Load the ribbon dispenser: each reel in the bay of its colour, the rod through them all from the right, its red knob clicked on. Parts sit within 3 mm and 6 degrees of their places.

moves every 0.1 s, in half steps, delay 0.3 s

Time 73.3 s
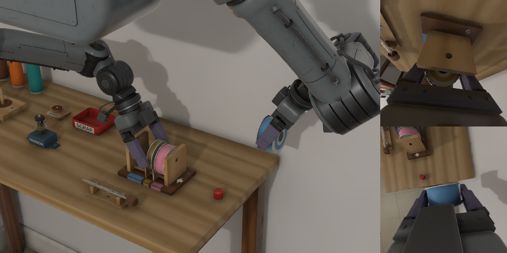C531 R543694557459587527555500584081e560619468 L476717572542587472555500584079e383631562

hold
hold
hold
L500490500
L500476500
L501460497502502499500
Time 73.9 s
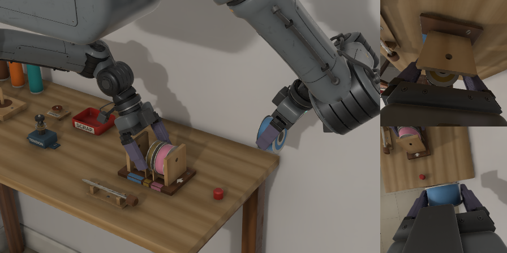C531 R543694557459587527555500584081e560619468 L476717572542587473555500584094e383631562

L503448492506508500500
L510452481515518501500
L520464469523528500460
L528482455533540502460
L531496447542550503460
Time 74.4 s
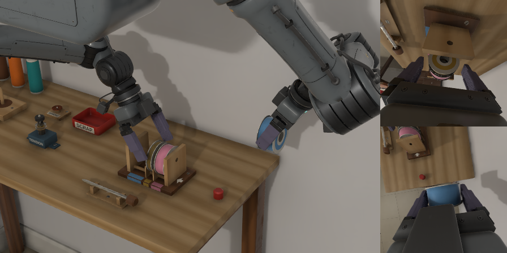C531 R543694557458587527555500584081e560619468 L477709571541587474557498582094e381630562

L536500443546554502460
L538500443547554499467
L538500443547554499500
L538500443546554502500
L540498442546554502500
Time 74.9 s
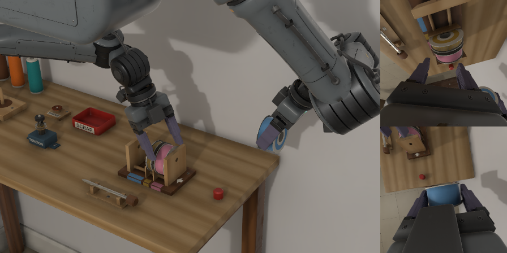C531 R543694557459587527555500584081e560619468 L484704558532594490584476548058e384631563

L539500444546554502500
L539508457546554502500
L541516473546554502500
L544528498548556501500
L547536516546554502500
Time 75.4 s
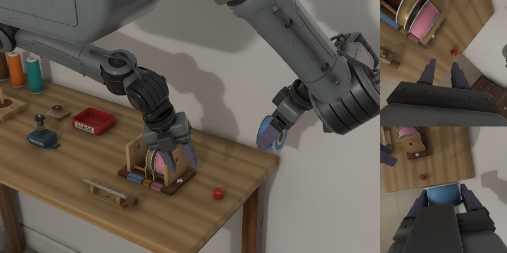C531 R543694557459587527555500584081e560619468 L495704543533593516594469486040e401628574

L545538528542550503500
L540534527535544502500
L530526523526532501500
L518516514517520500500
L508508505507510502500
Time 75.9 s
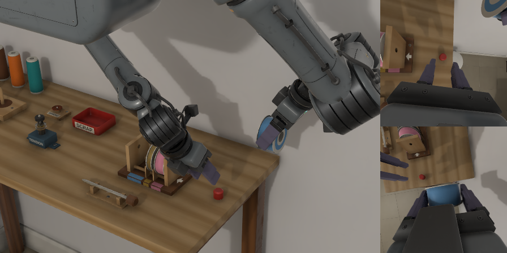C531 R543694557459587527555500584081e560620468 L508711543546582535572489432040e433617581

hold
hold
hold
hold
hold
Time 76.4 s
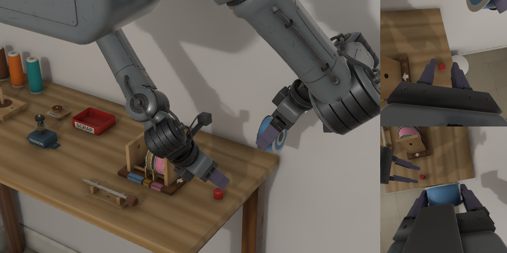C531 R543693557459587527555500584081e560619468 L513715547552577538559500419040e442614579

L500508500
L502516499
L505526502
L507534506
L509534507
L509526507500498500500
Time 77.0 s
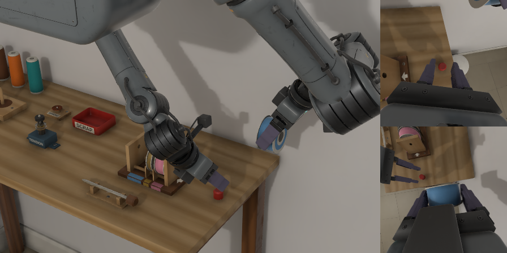C531 R543694557459587527555500584081e560619468 L513717547552577538559500419040e442614578

L508516505
L506508504500500500460
L504504505
hold
L500502500
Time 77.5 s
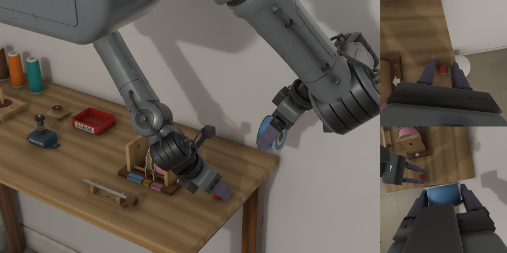C531 R543694557459587527555500584081e560619468 L516725549551577539560500420040e444617573

hold
hold
hold
hold
hold
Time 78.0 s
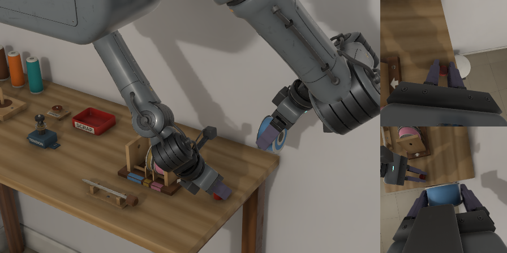C531 R543694557459587527555500584081e560619468 L516726549551577538560500420023e444618572

L500490500
L500476500
L500456500
R498500501 L498440501
R489498504 L490434508491494499500
R475496507 L475436514483486500500
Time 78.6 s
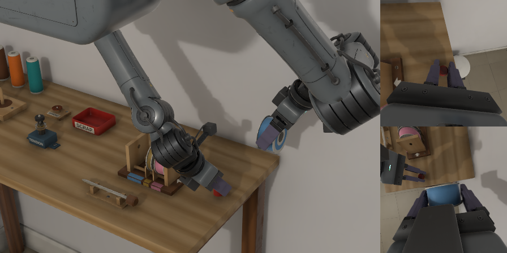C531 R543694557458587527555500584081e560619468 L516722549551577538560500420023e443617574

R453494512 L452448527470476501500
R433494515 L436460535459466499500
R416492522 L425468544450458498500
R408488523 L421472545445454497500e353502524
R407486525 L419474546444454498500e365490516
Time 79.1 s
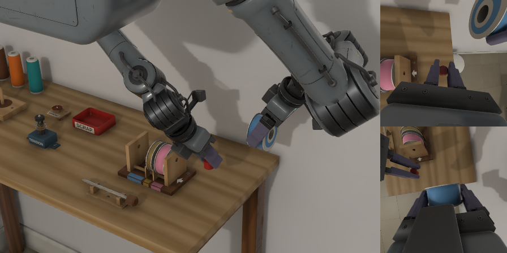C531 R536692559459587527555500584081e558621468 L509705553546583531571487430023e431612589

R409488524 L421472545444454498500e378478513
R408490523 L419472546444454498500e391468512
R406490523 L421476545444456498500e401460510
R406488523 L423490545444456500500e412458504
R407486525 L427504543444456500500
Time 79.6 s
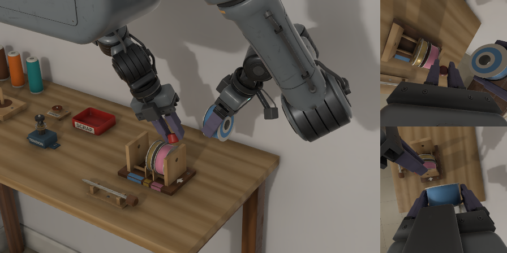C531 R510689566459587527555500584081e550626473 L487697566541591503590461482023e393610596

R406488523 L429522543445456497500
R408490523 L430540542445454497500
R417500519 L438550539445454497500
R432514518 L447554535447456497500
R451528512 L464558524450460498500
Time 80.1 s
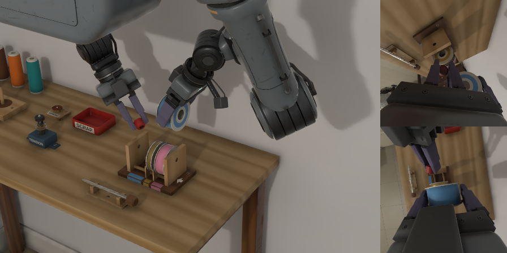C531 R484686573459587527555500584081e538631482 L465698579547584474584466542023e370601596

R471538507 L479558512457464499500
R490536502 L495546504470474499500
R497528499 L500530500480484499500
R500516500 L503514501491492499500
L500504500498498501500
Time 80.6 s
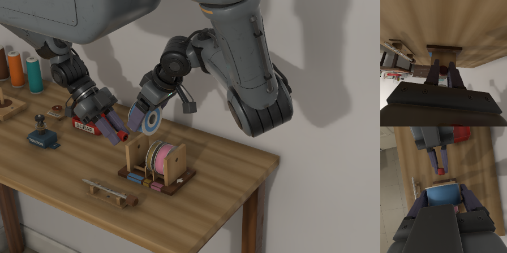C531 R469693576459587527555500584081e528633487 L454713586561568459560495580023e368606590

hold
hold
R502504499
R500512500501502502500
R500524500
R500536500
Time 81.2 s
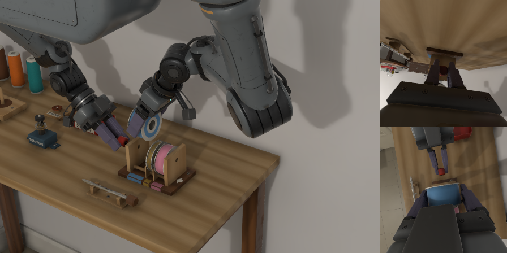C531 R469696576459587527555500584081e528633487 L454716586564565458555500583023e371610588

R500546500
R498550501
R499548503501500502500
R501542502
R500534500
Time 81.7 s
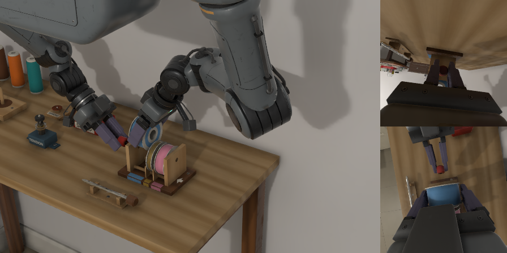C531 R469704576458586528555500583081e527633487 L455716586563565458555500583023e371610588

R500526500
R500518500
R500510500500500500513
R500506500
R500504500
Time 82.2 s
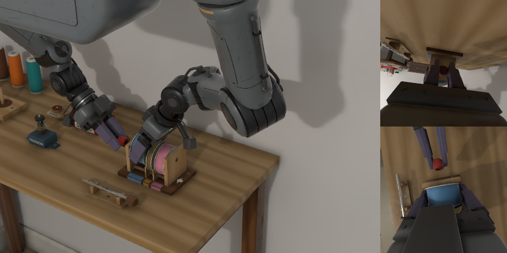C531 R469715577457586528555500583081e525633489 L454716586563565458555500583023e371610588

hold
hold
hold
hold
hold
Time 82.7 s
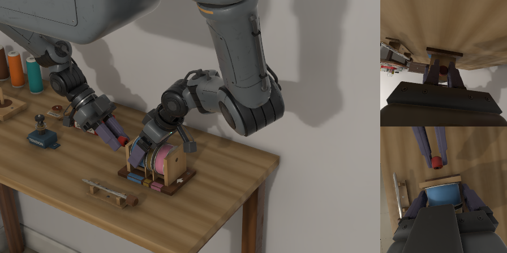C531 R469717577457586528555500583094e525633489 L455716586563565458555500583023e371610588

R499490498
R499474498
R502454499
R501438497500500500460
R497436486500500500460
R490446468499500498460
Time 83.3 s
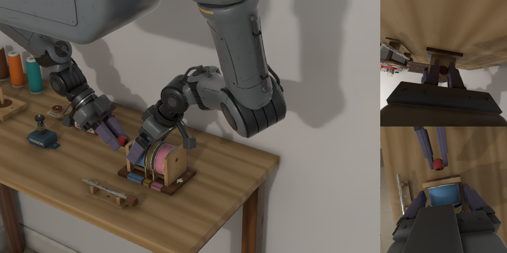C531 R469713576457586528555500583094e525633488 L454716586563565458555500583023e371610588

R482464443
R478482421500500500460
R475496407500500500471
R476506404
R485524411
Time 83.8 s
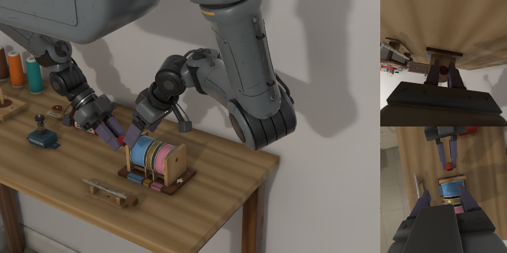C531 R466699567458586528555500583064e529634480 L454716586563565458555500583023e371610588

R498542422
R510554438500498500500
R518560452
R516548468 L501500502
R510532481
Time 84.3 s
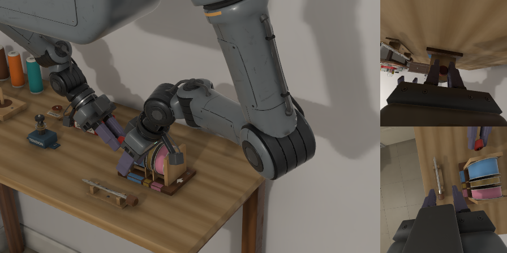C531 R463705543458586528555500583042e533634459 L455716585563565458555500583023e371610588

R503516492
hold
hold
R500506500
R499516503
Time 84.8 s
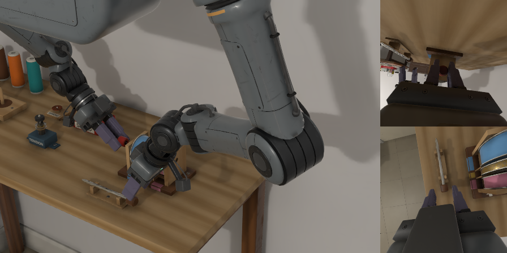C531 R466714536458586528555500584042e535633453 L455716586563565458555500583023e371610588

R497528503499502498500
R495536504
R496536501
R498532501
R498522501
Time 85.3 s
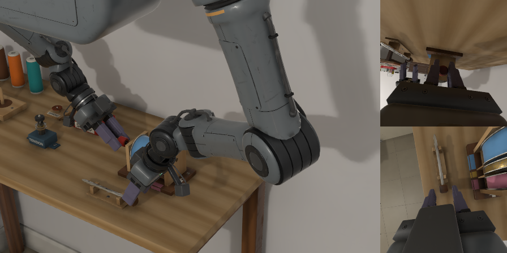C531 R465719537459587528555500583042e533634454 L455716586563565458555500583023e371610588

R500512500498500501460
R503506501500500500460
R501504502500500500460
hold
hold
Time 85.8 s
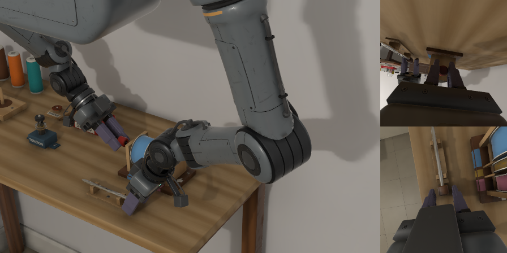C531 R465726537459587527556500583042e531635457 L455716586563565458555500583023e371610588

R500498500500500500472
hold
R500500500
hold
hold
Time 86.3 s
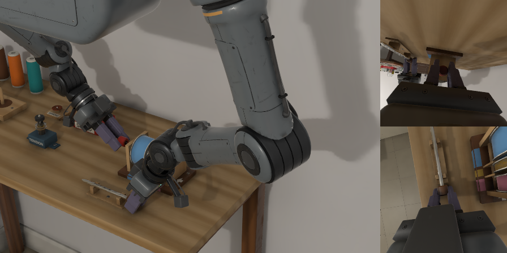C531 R465726537459587527555500583023e530635457 L455716586563565458555500583023e371610588

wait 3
R502492499
R506482498
R521476494
R539472491
R561476487
R579482482
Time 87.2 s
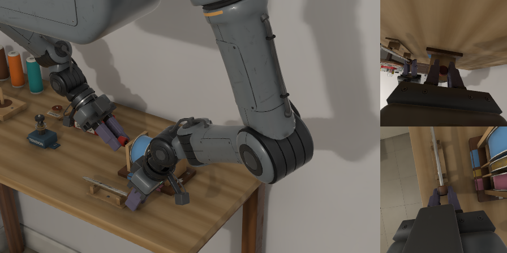C531 R466723537459587527555500583023e531634456 L455716586563565458555500583023e371610588

R590488478
R595492479
R595492480
R595492480
R593492481
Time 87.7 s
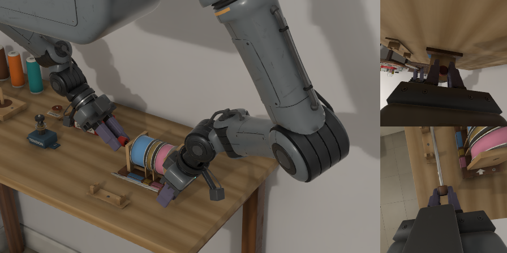C531 R486718532459587527556500583023e543629450 L455716586564565458555500583023e371610588

R591494486
R583494504
R570496527
R552498546502498499500
R536498555
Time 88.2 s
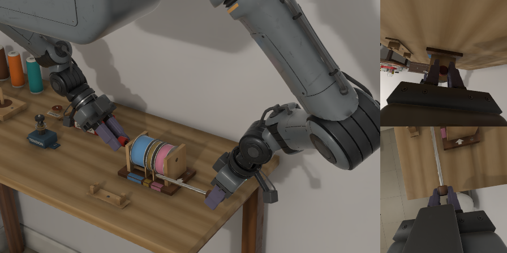C531 R512716527459587527555500583023e555620444 L455716586564565458555500583023e371610588

R524498545500500500500
R513500529
R505500513
hold
hold
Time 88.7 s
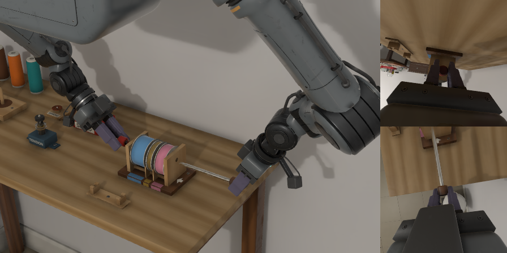C531 R524715539459587528555500584023e559620454 L455716586564565458555500583023e371610588

R497500503
R493500505
R488500509501502502500 L502498499499500498500
R481500512
R472500517
R466500524
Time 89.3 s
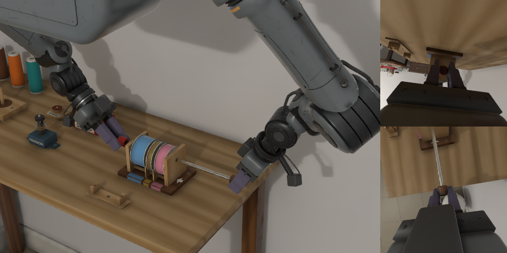C531 R523715541459587528555500584023e558620456 L455716586563565458555500583023e371610588

R460500528
R454500531
R450500532
R448500533
R448498533
